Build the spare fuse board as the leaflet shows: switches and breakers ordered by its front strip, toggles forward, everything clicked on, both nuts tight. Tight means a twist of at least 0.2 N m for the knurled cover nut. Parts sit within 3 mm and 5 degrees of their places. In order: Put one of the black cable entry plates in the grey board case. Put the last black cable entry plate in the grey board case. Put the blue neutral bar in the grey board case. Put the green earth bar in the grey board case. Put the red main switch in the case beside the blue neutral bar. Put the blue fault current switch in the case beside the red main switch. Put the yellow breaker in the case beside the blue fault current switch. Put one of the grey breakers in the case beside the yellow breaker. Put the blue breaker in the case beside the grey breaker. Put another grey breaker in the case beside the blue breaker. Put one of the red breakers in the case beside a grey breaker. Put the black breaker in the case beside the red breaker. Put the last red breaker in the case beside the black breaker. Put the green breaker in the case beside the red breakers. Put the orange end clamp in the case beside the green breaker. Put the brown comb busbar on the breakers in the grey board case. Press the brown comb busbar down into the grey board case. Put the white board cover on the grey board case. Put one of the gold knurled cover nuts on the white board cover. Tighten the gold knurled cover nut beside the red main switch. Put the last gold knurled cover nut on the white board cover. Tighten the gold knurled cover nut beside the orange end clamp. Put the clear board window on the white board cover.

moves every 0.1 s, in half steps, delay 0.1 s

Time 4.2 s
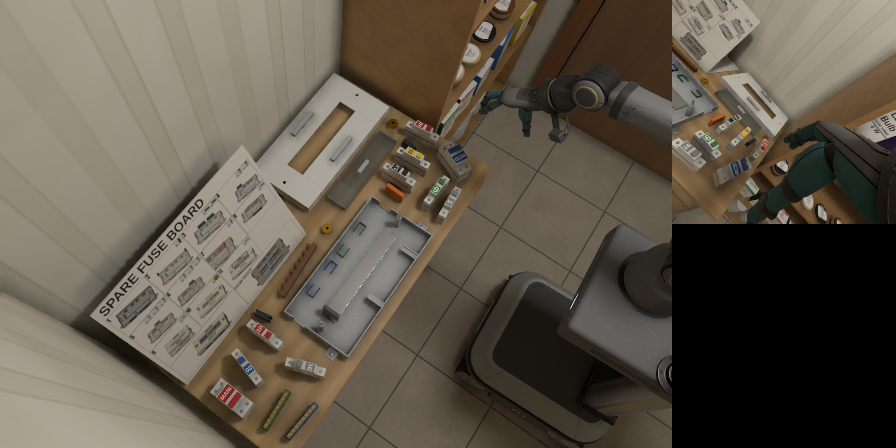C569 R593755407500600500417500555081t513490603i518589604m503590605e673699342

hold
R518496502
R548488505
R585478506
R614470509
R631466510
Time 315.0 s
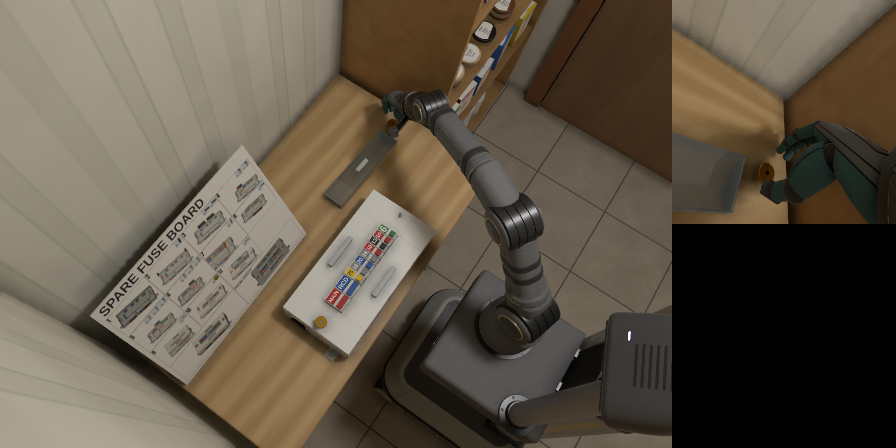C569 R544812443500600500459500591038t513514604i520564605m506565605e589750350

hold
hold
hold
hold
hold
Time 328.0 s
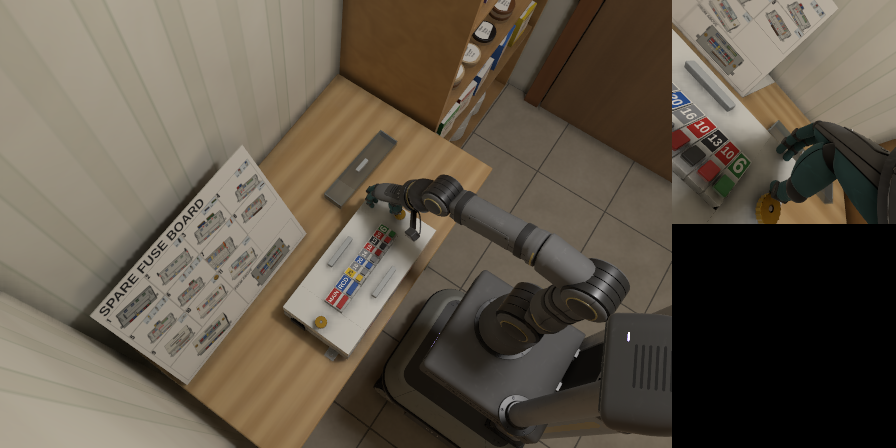C569 R535800380500600500419500558035t508517604i520565605m505564605e616739316

R550512519t501475498
R553510495t497474498
R533506467t500477497
R510500461t502503500
R506500462t502518502
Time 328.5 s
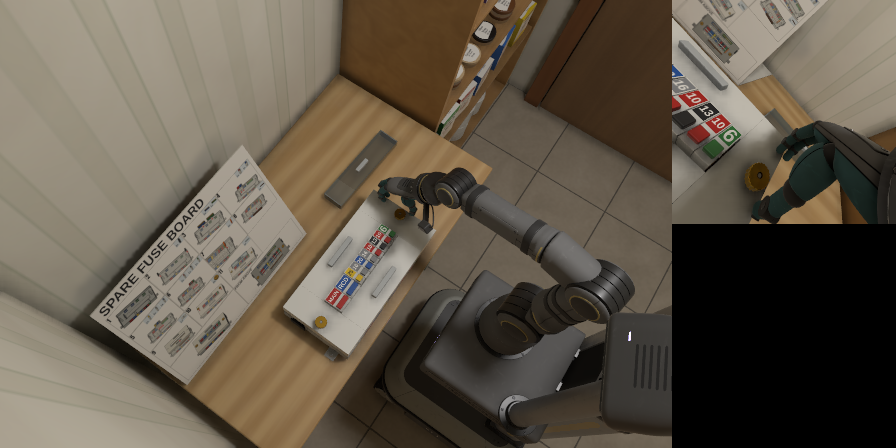C569 R542801382500600500419500559059t511493603i520565605m505564605e619739314

R511500471t502521502
R514500482
R509500492
Rt500503500
hold
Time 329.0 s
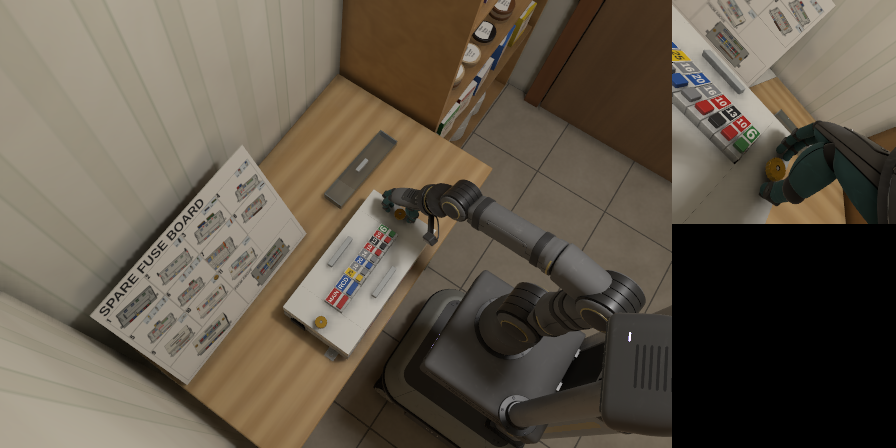C569 R544802376500600500419500559039t513512605i520565605m505564605e623741310

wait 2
R490500507
R480500510
R469498501
R462500491
R458498495
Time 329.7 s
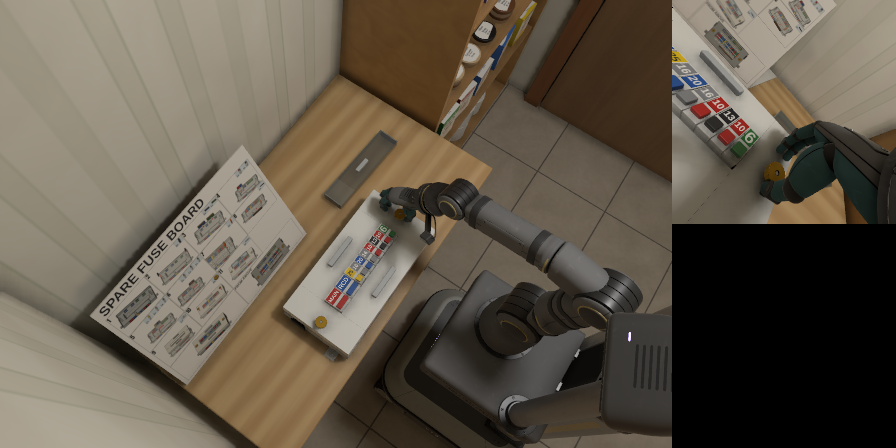C569 R541802376500600500419500558040t513511605i520565605m505564605e621740312

R456500511t500504499
R472500531t500505499
R494502544t499504499
R519500548
R535502544
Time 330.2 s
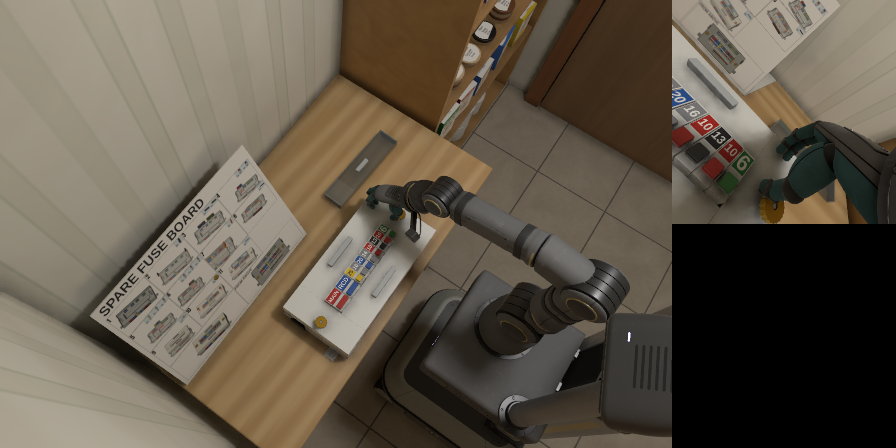C569 R535801378500600500419500559037t516515604i520565605m505564605e616739315

R546502523t493498500
R547504498t492494501
R529502473500498500500t494492501
R507502458t497491501
R484500455t499493501
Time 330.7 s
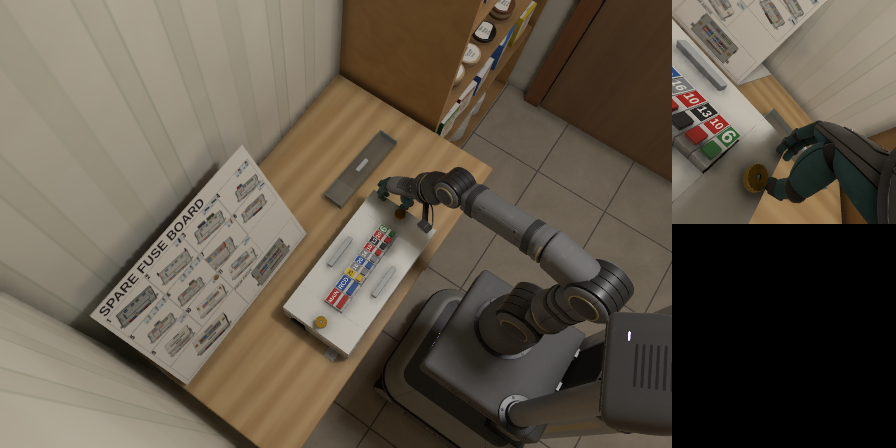C569 R542802382500600500419500559034t510517604i520565605m505564605e619739314

R468500459t502495501
R457502480t506498501
R455502504t508503501
R470502530t508507500
R492500545t505510500
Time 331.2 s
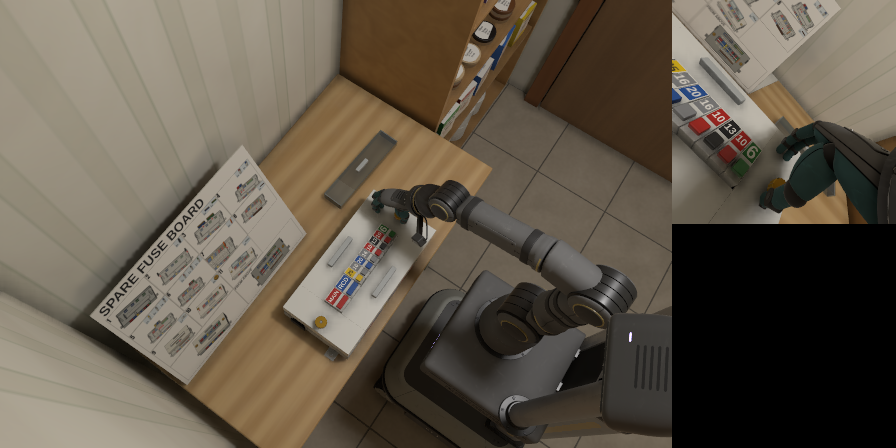C569 R537802376500600500419500558047t510505605i520565605m505564605e618739313

R515500549t502511499
R532500544t497510499
R543500526t493507500
R548502502t490500501
R532504476t488494501
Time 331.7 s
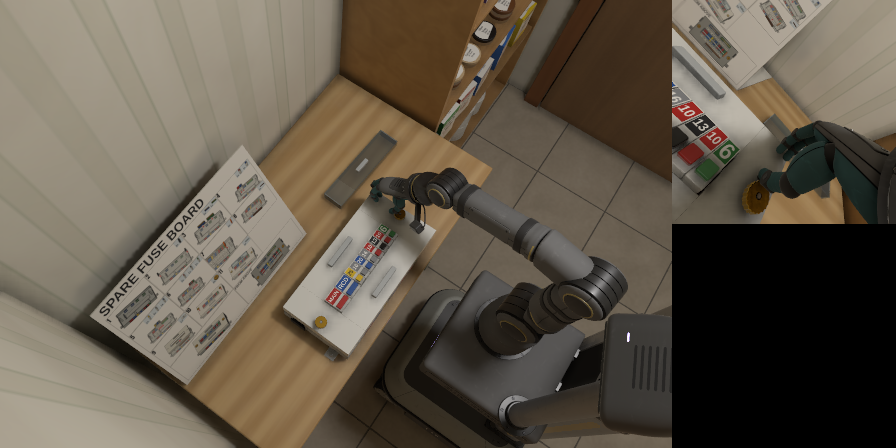C569 R538801383500600500419500559029t522523603i520565605m505564605e616739316

R510504458t490489501
R485502451t494485502
R469502458t500485502
R457502477t507488502
R455502501t512496502
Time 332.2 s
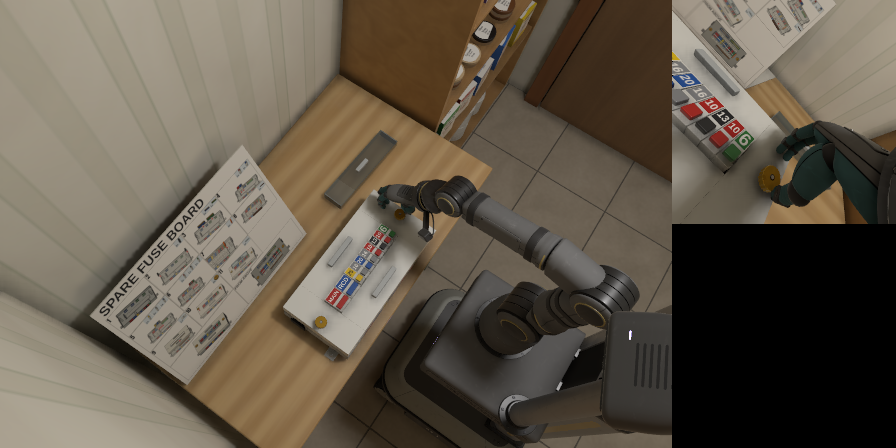C569 R541802377500600500419500558040t500512603i520565605m505564605e620740312

R471502527t512503501
R491500543t509509501
R515500549t505512500
R528500548t499514500
R528500545t493514499
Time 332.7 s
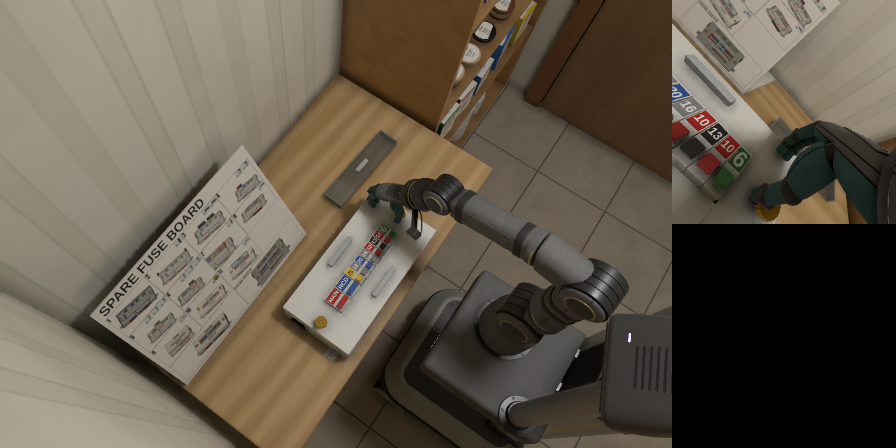C569 R536802379500600500419500558048t523504605i520565605m505564605e616739316

R525502539t485513500
R536500519t480512500
R550500495t474510501
R544500471t470508501
R530500456t467502501
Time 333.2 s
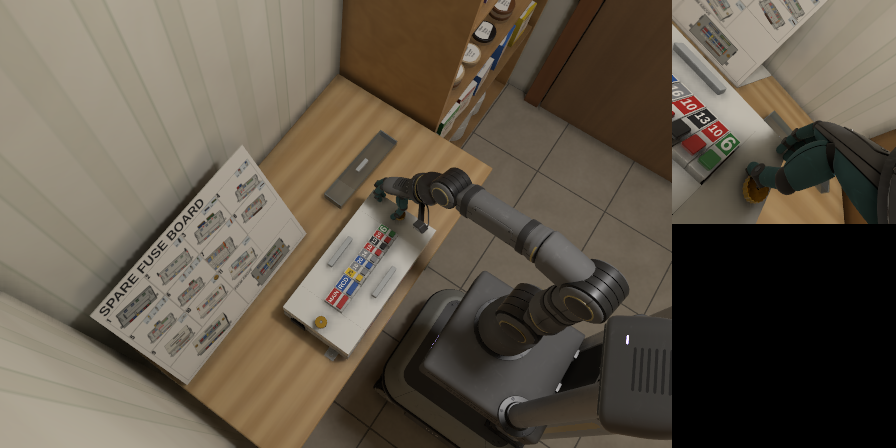C569 R540802382500600500419500559032t538520601i520565605m505564605e617739315

R519500464t465493502
Rt466484502
Rt468479502
Rt468477500
R503506506t477486497
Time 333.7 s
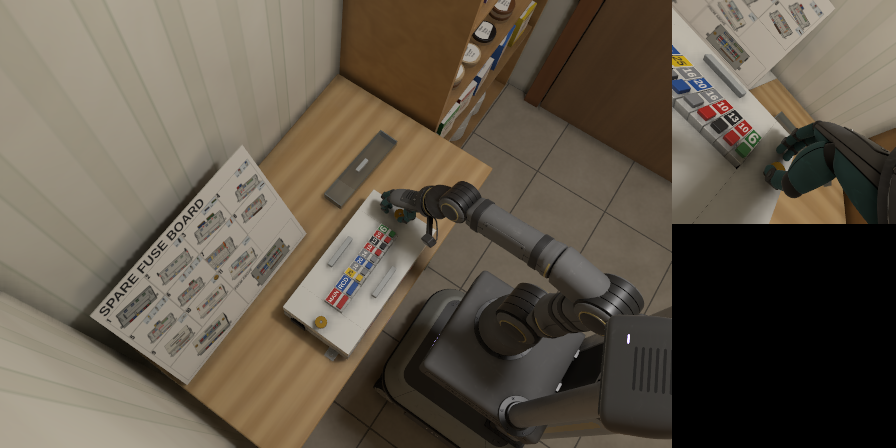C569 R544801376500600500419500559034t505518603i520565605m505564605e622741309

Rt506496502
R497500500t517502503
R488500505t518504503
R478500509t511504501
R467500500
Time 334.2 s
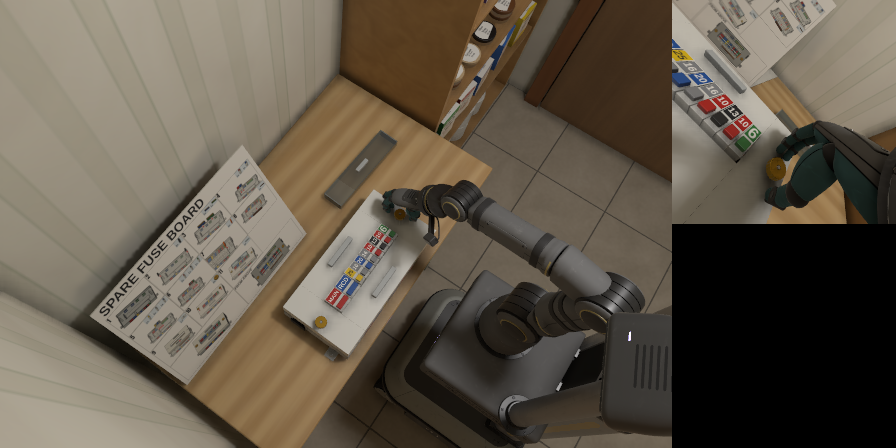C569 R544802376500600500419500558040t508512604i520565605m505564605e622740310

R461502487
R456500494
R457500509
R475502531t500503500
R494500544t500501500
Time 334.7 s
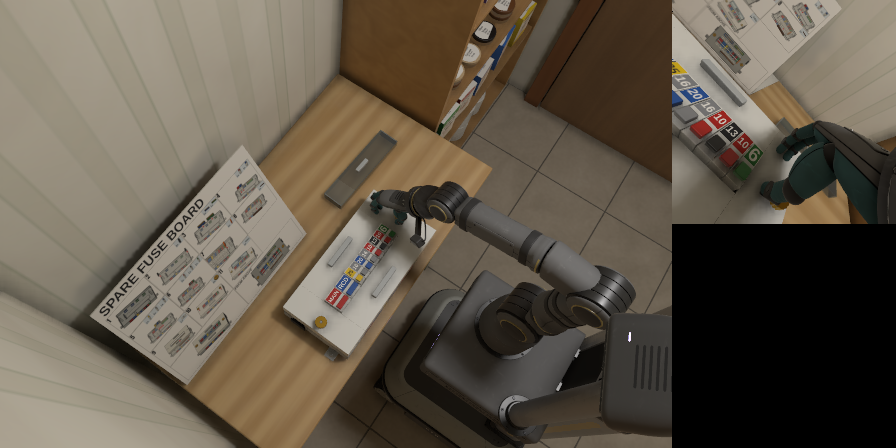C569 R537802375500600500419500558039t513513604i520565605m505564605e618739313

R516500547
R531500545t497500500
R531502540t493498500
R527502529t491494501
R534504504t491492501
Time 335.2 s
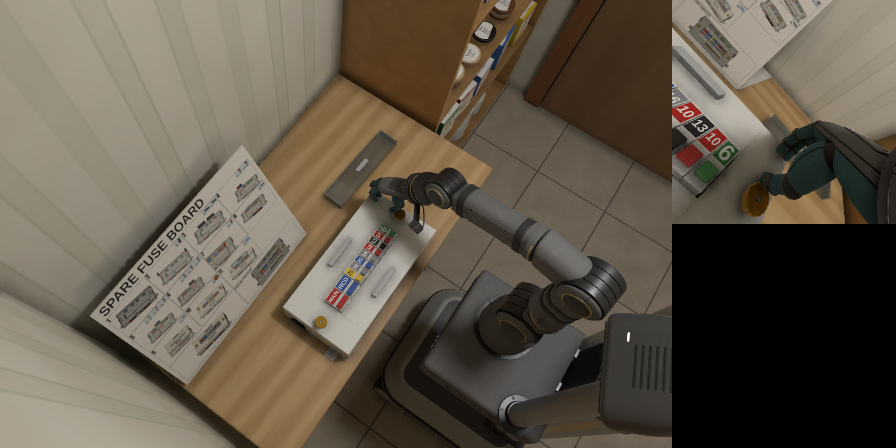C569 R538802383500600500419500558031t518521604i520565605m505564605e615739316

R541500479t497496500
R535500455t501499500
R517500441
R502500452
hold
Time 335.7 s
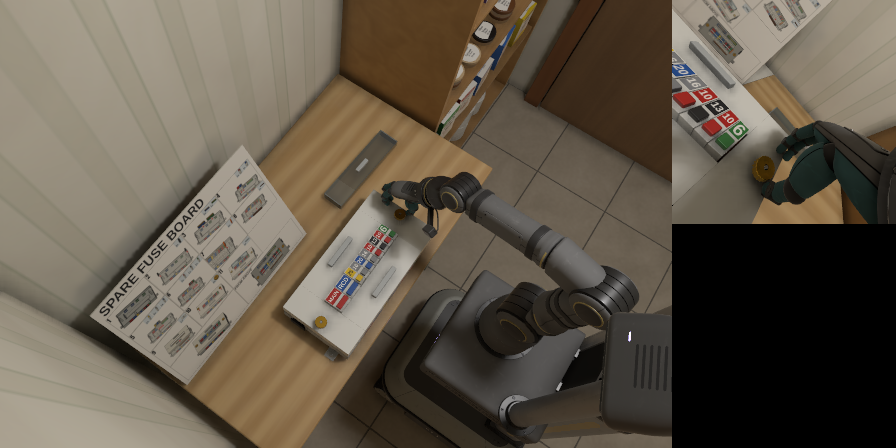C569 R544802379500600500419500558039t511513605i520565605m505564605e621740311

hold
hold
hold
hold
R500500500500474500500t501504500i500499500m500498500
R500500500499450499500t501514497i499494499m500493498
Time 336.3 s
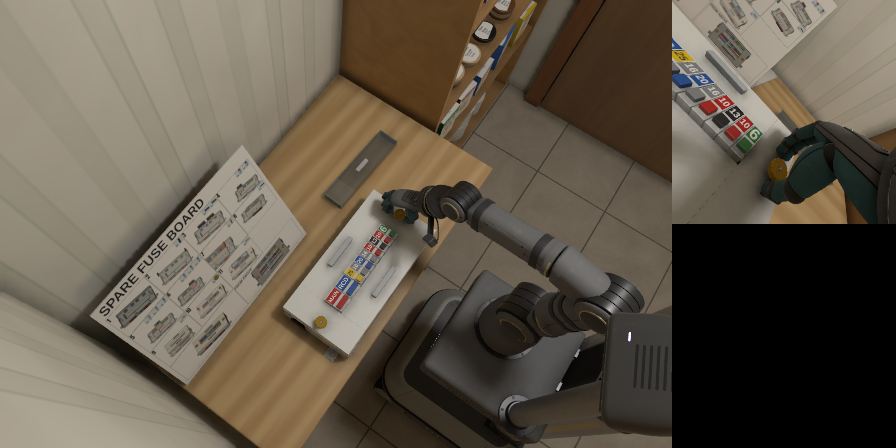C569 R544802375500600500419500558038t512513605i520565605m505564605e622741309

R500500500499430499500t501504499i500498500m500498499
R501502501500420500500t501514497i499492499m500493498
R501502501500418500500t500495501i501501501m500502501
R501502501499416501500t499494501
R500500503499416501500t498491501
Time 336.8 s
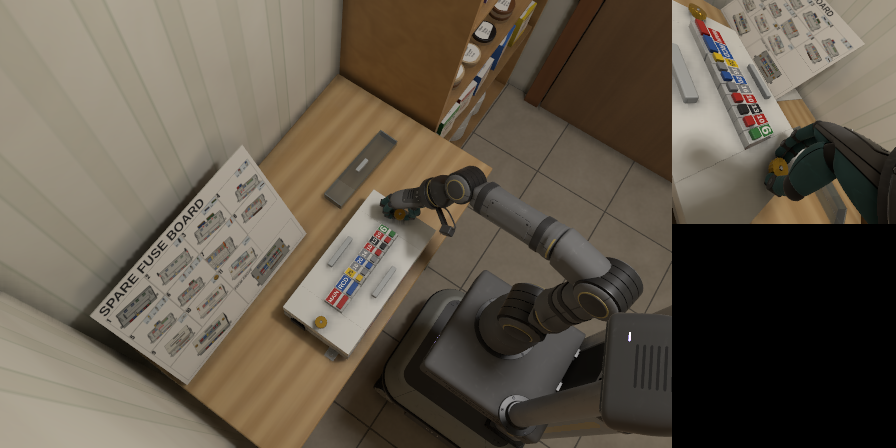C569 R544802375501600500402501520023t514522603i519559605m505558604e622740317

R500500503499420501500t499495501i500502500
R499500501501442501500t500499500
R499500501501466501500t500501500
Rt500502500
hold
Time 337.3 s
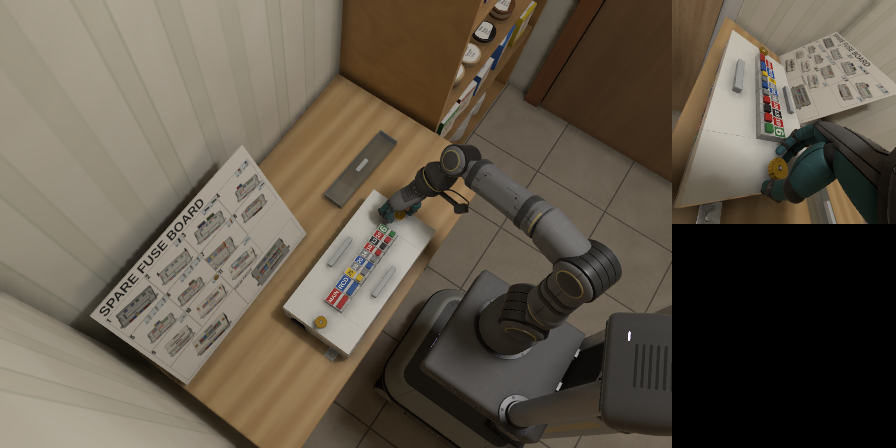C569 R544802375500600500403500474034t513515604i520562605m505562605e614739324

hold
hold
Rt500503500i500497500m500497500
Rt500505500i500495500m500495500
Rt500505500i500495500
Rt500505500i500494500m500495500
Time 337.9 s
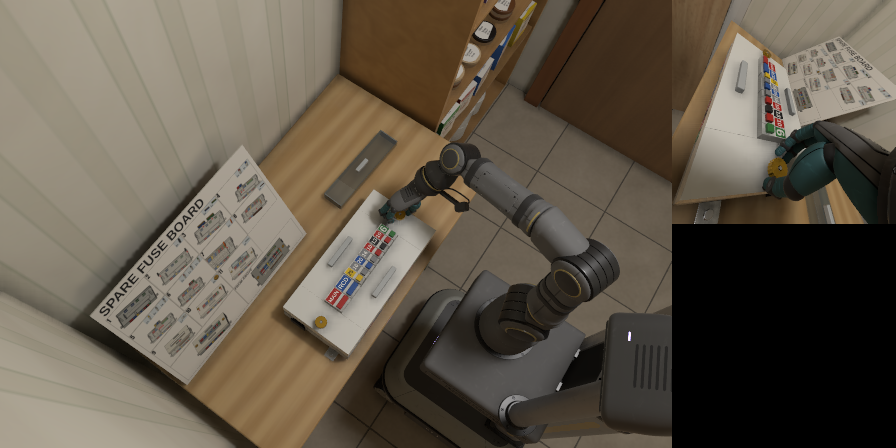C569 R544802375500600500404500472027t513519605i520559605m505558605e613739324

Rt500502500i500494500m500495500
Rt500499500i500494500m500495500
Rt500499500i500494500m500495500
Ri500494500m500500499
R501500501t500508499i499497499m500497499
Rt502521494i498492497m500491496
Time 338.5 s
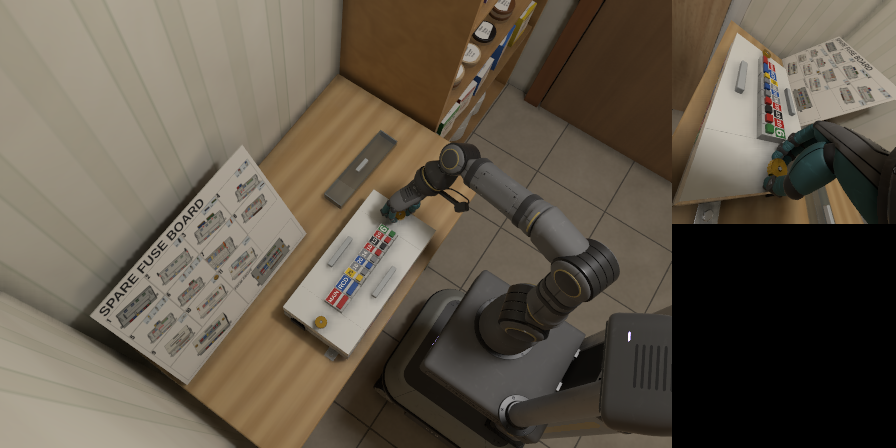C569 R544802375500600500404500472020t513519605i521551606m505554605e613739324

Rt503532487i497487493m499485493
Rt503526490i498488495m499487494
R500500503500502500500t502523492i498489496m499488495
R500500503500516500500t502525490i498488495m500487494
R500500503500530500500t503528488i498486494m500485493
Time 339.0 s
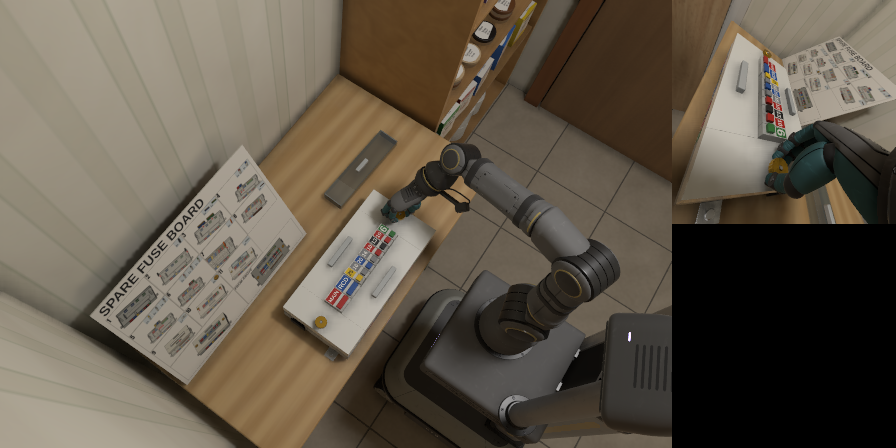C569 R544802375500600500404500472016t513523604i520551605m504553605e614739324

R501500501500544500500t503531486i497484493m500484492
R500500503500548500500
R500500503500552500500i497485494m499483492
R500500503500552500500
R501500504500552500500
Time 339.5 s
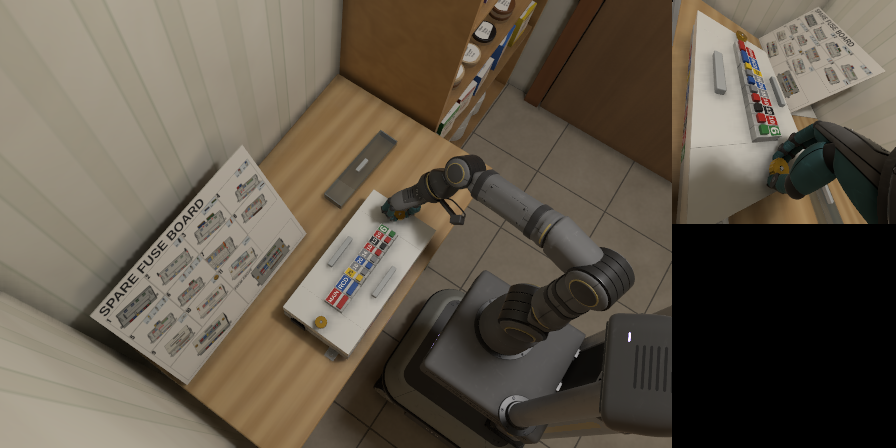C569 R544802375500600500400500501016t510524604i520550605m507554605e619739320

R501500504500552500500t508531486i497486494m497482491
R500500506500552500500
R500500506500552500500
R500500506500552500500t510530486
R500500506500552500500
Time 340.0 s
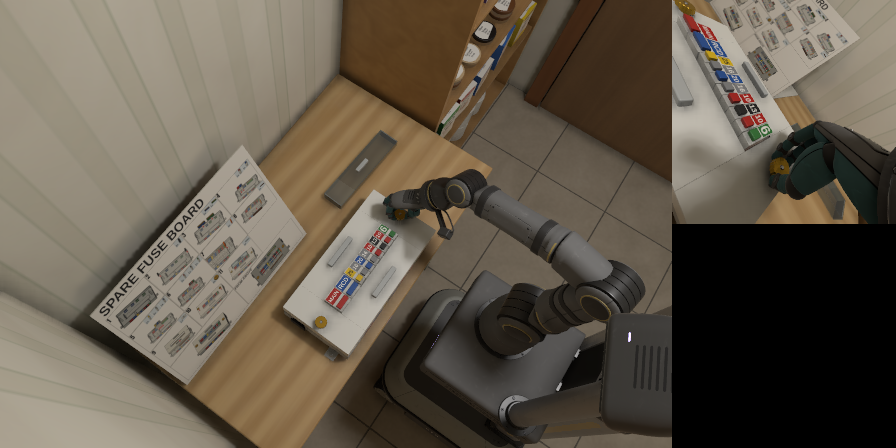C569 R544802375500600500406500535014t508525604i521550605m502553605e623740315

R500500506500552500500
R500500506500552500500
R500500506500554500500
R500500506500554500500t512529486i496485493m503483492
R501500504500554500500
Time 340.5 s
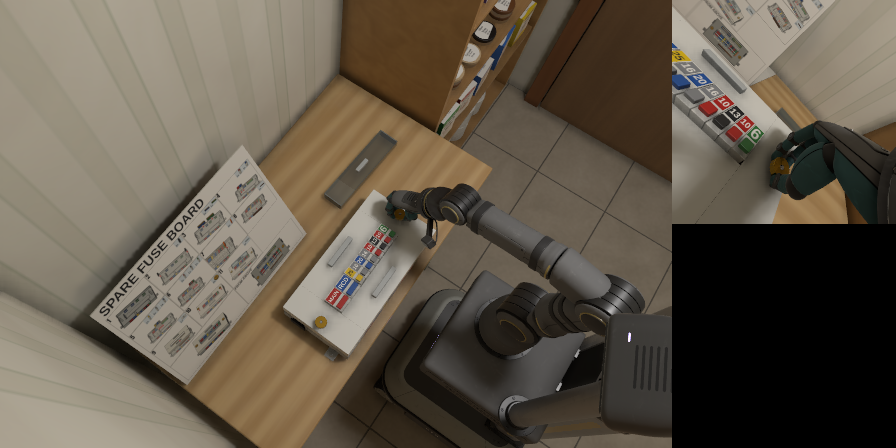C569 R544802375500600500423500564014t507525603i521550605m502553605e622741309

R501500504500554500500
R503500503500554500500t515530486i495485493
R503500503500554500500
R500500500500552500500e466504474
R500500500499552499500t517530486i498482492
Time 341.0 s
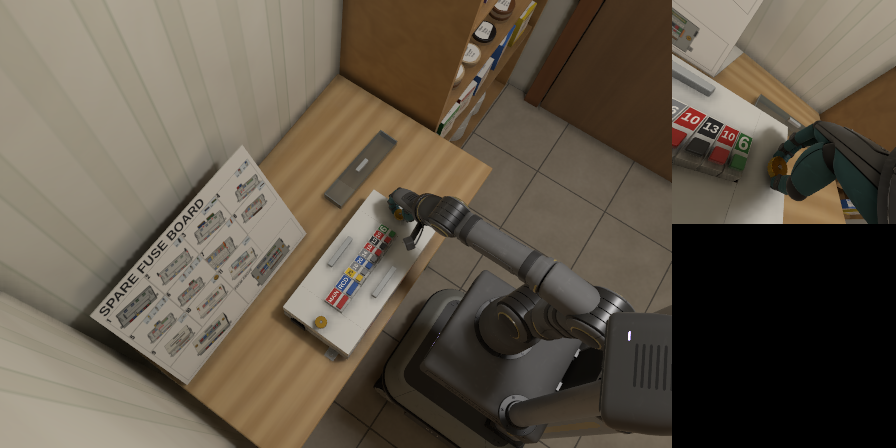C569 R544802376499600500450500587016t506525603i519552605m509553605e618741303

R500500500499552499500
R500500500499554499500t519531485m496482491
R500500500500554500500
R500500500500552500500t521531485
R499500499500538500500m494481490
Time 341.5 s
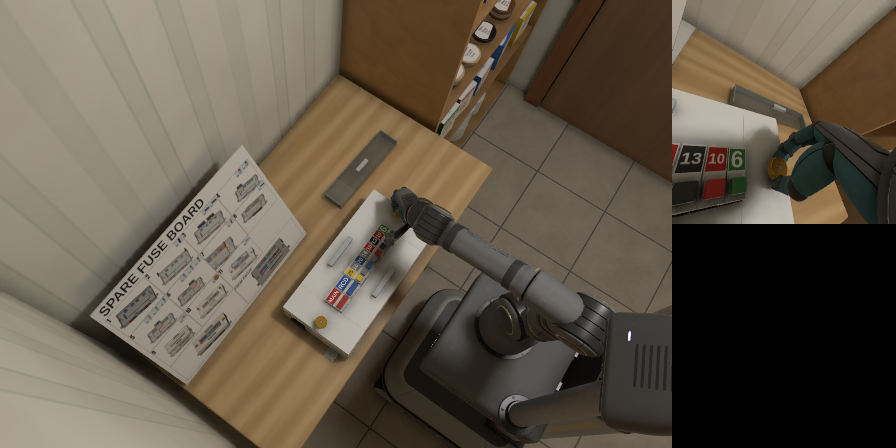C569 R544802376499600500482500598015t504525603i520551605m510553605e611741301

hold
Rt523532485
R500500497499506499500
Rt523532484i497482492m494480489
hold
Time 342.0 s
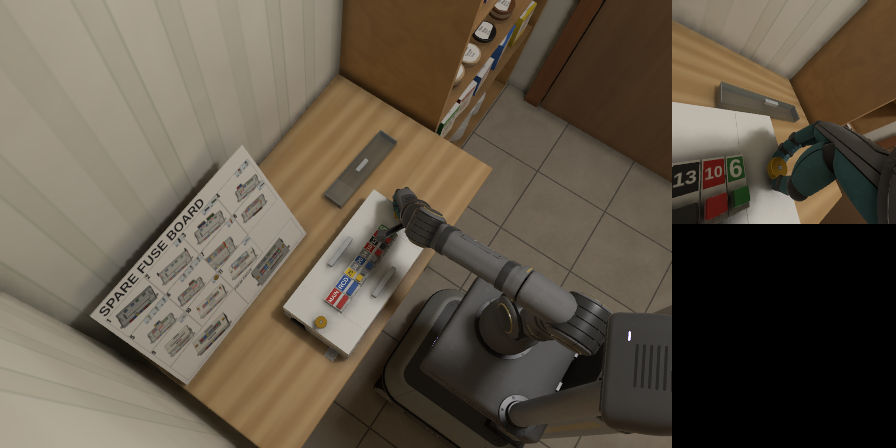C569 R544802376499600500494500600015t504525603i520551605m510553605e609741301

Rt516525491i498486495m495483492
Rt507509498i500495498m498494498
Rt500499500i500501500m501500500
Rm501501500
Rt501498500i499502500m501501500
R500500500t501497500i499502500m501502500
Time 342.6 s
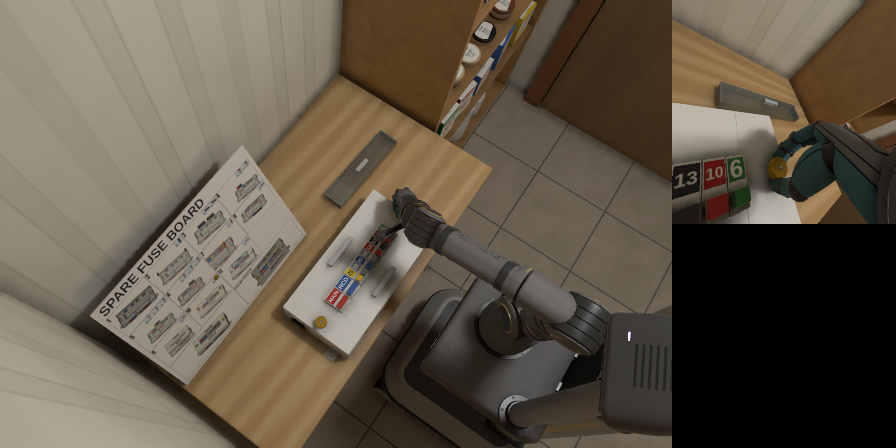C569 R544802376499600500495500600019t503523603i520554605m510555605e609741302

Rt503494501i499505500m500505500
Rt507492501i499509500m499508500
Rt507495501i500507500m497508500
Rt506498501i500504500m497503500
R501500501500496500500m497500500
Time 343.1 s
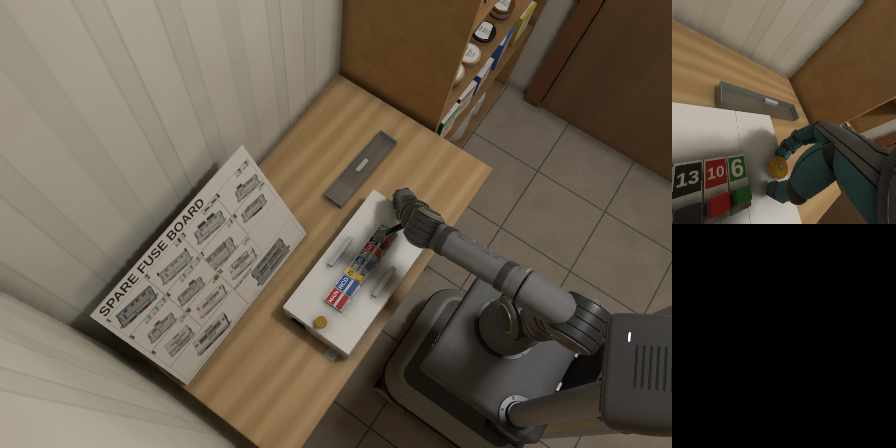C569 R544802375500600500496500600033t508516604i520561605m509562605e609741302

R500500500500474500500t502500500
R500500500500450500500
R500500500500430500500t501500500
R501500501500422500500
R500500503500418500500
